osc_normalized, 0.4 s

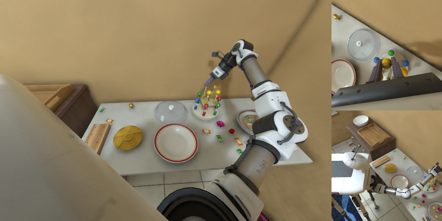R 872 169 988, 2 45 -89, 99 -12 -4, 26. Base. Head 34 44. Camera 238 46 1331, 60 40 -69, 56 -83 0

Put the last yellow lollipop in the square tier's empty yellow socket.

[-0.008, -0.004, -0.049, 0.000, 0.000, 0.000, 0.63, 0.000, 0.000, 0.000, 0.000, 0.000]
